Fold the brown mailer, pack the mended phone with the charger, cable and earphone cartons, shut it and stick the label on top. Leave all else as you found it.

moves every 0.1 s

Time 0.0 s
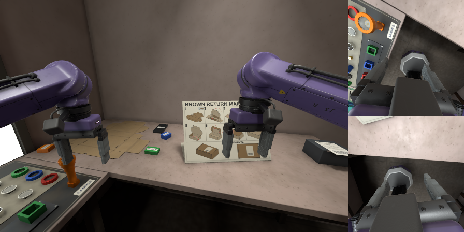C519 R551558330500600500600500504094e598535268 L440562328500600500600500504094e400538261 E498518

hold
R500499500 L500499500
R500496500e500497500 L500496500e500497500
R500493500e500493500 L500493500e500493500
R500488500e500488500 L500488500e500488500
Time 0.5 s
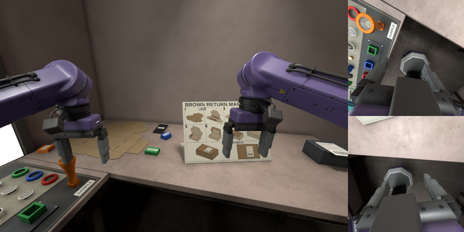C519 R551558330500600500600500504094e598536268 L440562328500600500600500504094e400538261 E498518

R500484500e500484500 L500484500e500483500
R500479500e501479500 L500479500e500479500
R500475500e500475500 L500475500e500475500
R500471499e499472500 L500471499e501472500
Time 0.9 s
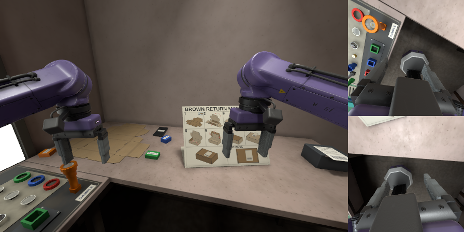C519 R551558330500600500600500504094e598535268 L440562328500600500600500504094e400537261 E498518

R500467499e497470499 L500467499e502470499
R500466500e497469499 L500466500e503469499
R500467500e497469499 L500467500e502469500
R500470500e499470500 L500470500e501470500
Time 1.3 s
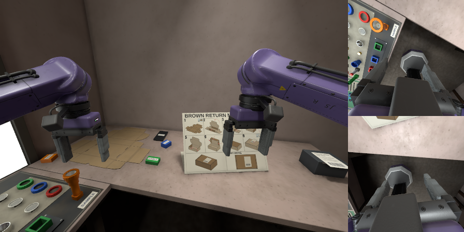C519 R551556330500600500600500504094e597534268 L440560328500600500600500504094e401537261 E498518

R500472500e500471500 L500472500e500471500
R500472500e501472500 L500472500e500472500
R500471500e500472500 L500471500e500472500
R500472500e500472500 L500472500e500472500
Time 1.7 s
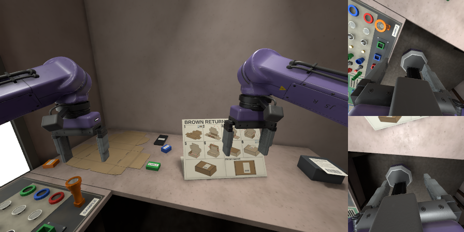C519 R551556330500600500600500504094e597534268 L440560328500600500600500504094e401537260 E498518

R500472500e500472500 L500472500e500472500
R500472500e500472500 L500473500e500472500
R500473500e501472500 L500473500e499472500
R500471500e500471500 L500471500e500471500
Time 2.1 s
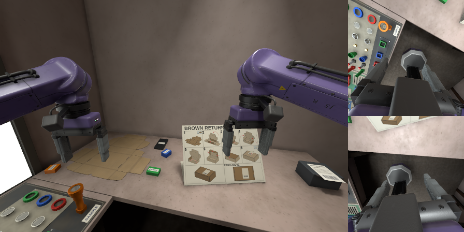C519 R551556330500600500600500504094e597536268 L440561328500600500600500504094e401538260 E498518

R500472500e501471500 L500471500e499471500
R500470500e500470500 L500470500e500470500
R500471500e501471500 L500471500e499471500
R500469500e500470500 L500470500e500470500
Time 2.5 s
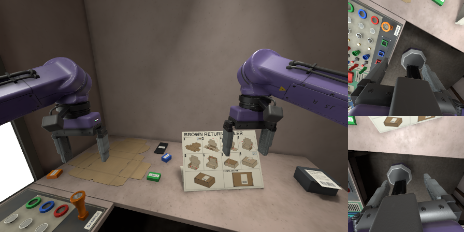C519 R551556330500600500600500504094e597536268 L440561328500600500600500504094e401538260 E498518

R500470500e500470500 L500470499e500471500
R500471499e500471500 L500471499e500471500
R500472499e501472500 L500472499e500472500
R500471499e500472500 L500471500e500471500
